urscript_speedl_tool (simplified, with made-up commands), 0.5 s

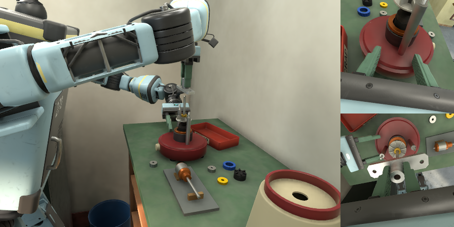R 57 144 804, 0 100 0, 27 0 -96, 24. L 46 333 873, 15 45 -88, -99 0 -17, 60. Base. Camera 399, 1 30 95, 100 -3 0

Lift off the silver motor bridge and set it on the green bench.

right: speedl(in_tool([0.048, 0.151, 0.078, -0.02, 0.01, 0.92]), a=5)
right: rq_move(252)
left: speedl(in_tool([0.000, 0.000, 0.000, 0.00, 0.00, 0.00]), a=5)
left: rq_move(116)
set_base([0.000, 0.000, 0.000])
